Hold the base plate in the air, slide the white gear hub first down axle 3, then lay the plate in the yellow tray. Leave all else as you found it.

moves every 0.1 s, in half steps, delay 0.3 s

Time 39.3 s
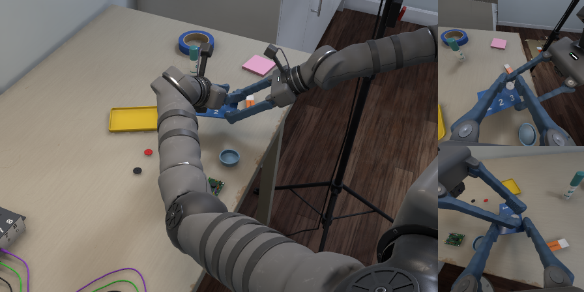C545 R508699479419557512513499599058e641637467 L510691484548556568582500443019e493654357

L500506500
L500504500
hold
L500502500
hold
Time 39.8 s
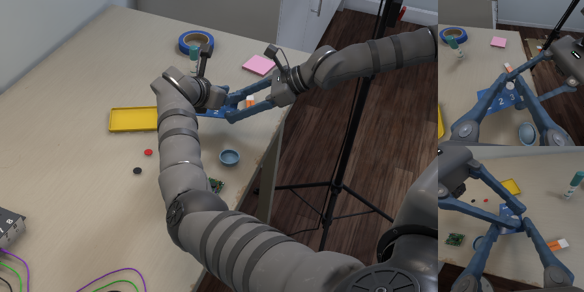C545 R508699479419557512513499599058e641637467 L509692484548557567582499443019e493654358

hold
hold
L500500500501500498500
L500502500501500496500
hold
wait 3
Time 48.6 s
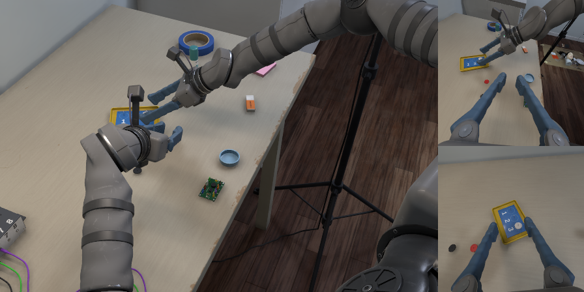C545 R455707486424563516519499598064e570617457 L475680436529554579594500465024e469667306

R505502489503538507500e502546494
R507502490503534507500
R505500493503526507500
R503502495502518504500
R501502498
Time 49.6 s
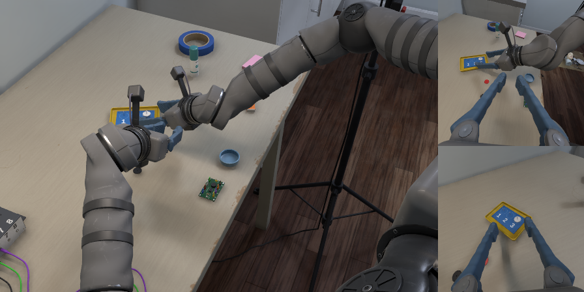C545 R457708482435554553563500578064e569627455 L475680436529554579594500465024e469666306

R500514503
R500526503
R500532503498500499500
R499528502
R493516507
R489510509500498500500
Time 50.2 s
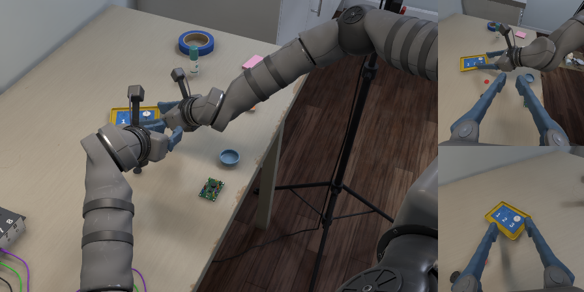C545 R458710483435554553563500578064e569628454 L475680436529554579594500465024e469666306

R484504516500496500500
R482502519500492500500
R476500527500488500500
R470500532500482500500
R465500536500480500500
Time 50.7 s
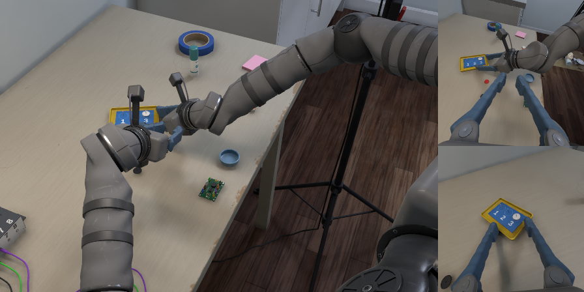C545 R456714484435555552562500578064e568631452 L475680436529554579594500465024e469666306

R465500536500478500500
R465500539500480500500
R468502539500480500500
R472506536500482500500
R473500528499484502500
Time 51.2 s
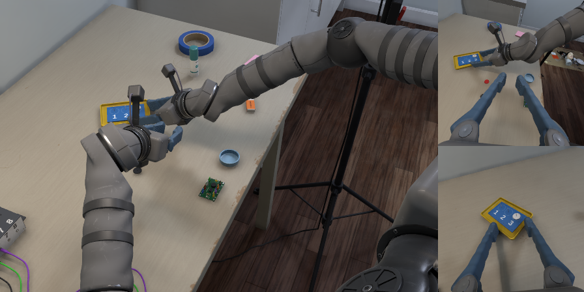C545 R449714491429555544552500585064e564632449 L475680436529554579594500465024e469666306

R480494515
R484492506502496501500
hold
hold
hold
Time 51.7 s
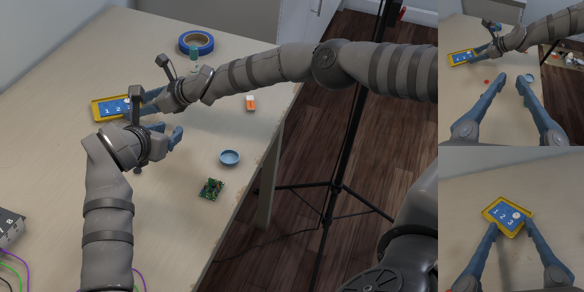C545 R444715498424555534541500591064e556638439 L475680436529554579594500465024e469666306

R514498498
R526490491
R540470484
R546450476e577434591
R554436472
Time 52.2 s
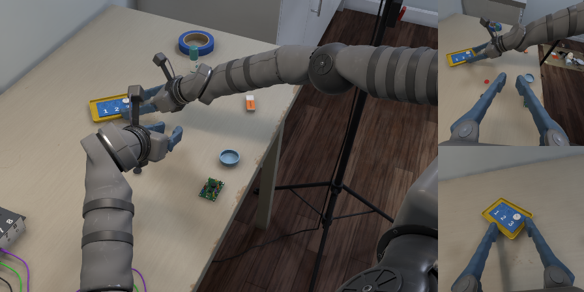C545 R443714498423555534540500592064e556638438 L475680436529554579594500465024e469666306

R561432472
R561436472
R553444477
R542460483
R530474489
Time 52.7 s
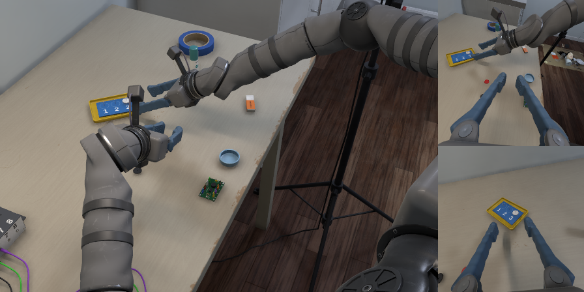C545 R454704493423554535541499591064e573624457 L475680436529554579594500465024e469667306

R517488493
R508494496
hold
hold
hold
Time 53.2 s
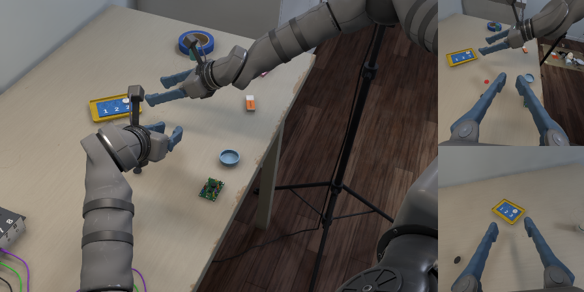C545 R462695490423554534540500591064e583616464 L475680436529554579594500465024e469667306

hold
hold
hold
hold
hold
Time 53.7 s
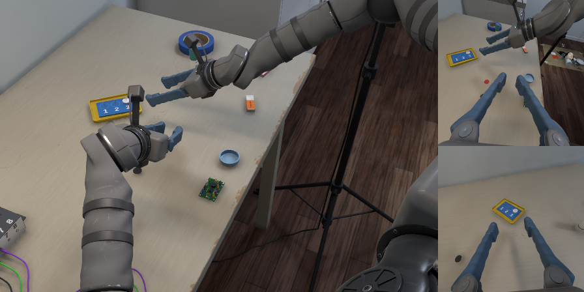C545 R462695489423555534540500592064e583615464 L475680436529554579594500465024e469666306

hold
hold
hold
hold
hold
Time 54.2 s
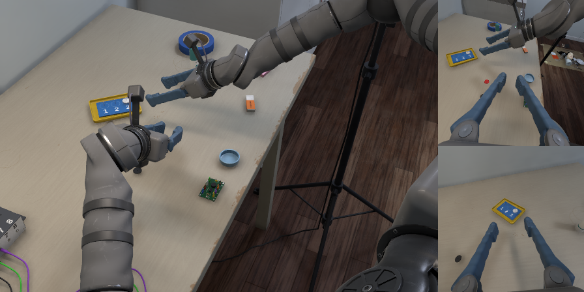C545 R462695489423555534540500592064e583615464 L475680436529554579594500465024e469666306

done
